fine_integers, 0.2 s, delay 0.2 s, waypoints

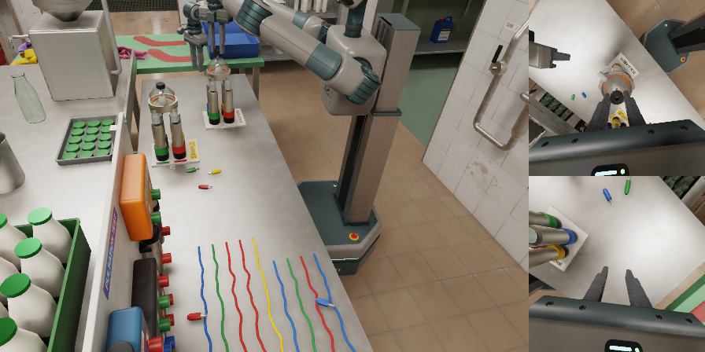R 683 -347 178, 0 0 -100, 62 -78 0, 41. L 576 -142 341, 0 0 -100, -89 46 0, 31. Base. Camera 531 1359 888, -9 -77 -64, -100 9 4
68317,-34746,17770,-29663,-10321,19,4092,57638,-14184,34096,-16255,26879,69,3094,0,0,0

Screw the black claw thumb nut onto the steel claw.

68324,-34759,17761,-29664,-10324,-17,4092,57652,-14231,33645,-16254,26881,79,2425,-23,35,2
